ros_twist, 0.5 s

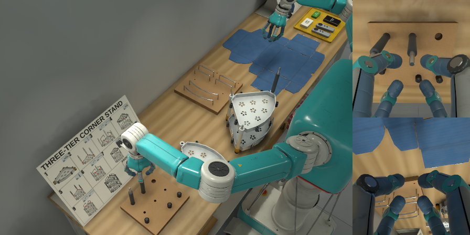R 476 -350 197, 6 30 -95, -56 80 22, 26, tips 0 -20 123, 20 0 123, 0 19 123, -20 0 123. L 469 575 167, -1 2 -100, 71 -71 -2, 33, tips 0 23 123, 23 0 123, 0 -23 123, -24 0 123. Camera -37 996 1268, 40 -49 -77, -78 -63 0

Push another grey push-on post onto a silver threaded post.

right_twist: {linear: {x: 0.000, y: 0.000, z: 0.000}, angular: {x: 0.00, y: 0.00, z: 0.00}}
right_gripper: {position: 0.026}
right_thumb: {thumb_x: 0.000, thumb_y: 0.000, thumb_z: 0.000}
right_index: {index_x: 0.000, index_y: 0.000, index_z: 0.000}
right_middle: {middle_x: 0.000, middle_y: 0.000, middle_z: 0.000}
right_ring: {ring_x: 0.000, ring_y: 0.000, ring_z: 0.000}
left_twist: {linear: {x: 0.001, y: -0.003, z: -0.097}, angular: {x: 0.00, y: 0.00, z: 0.00}}
left_gripper: {position: 0.033}
left_thumb: {thumb_x: 0.000, thumb_y: 0.000, thumb_z: 0.000}
left_index: {index_x: 0.000, index_y: 0.000, index_z: 0.000}
left_middle: {middle_x: 0.000, middle_y: 0.000, middle_z: 0.000}
left_ring: {ring_x: 0.000, ring_y: 0.000, ring_z: 0.000}
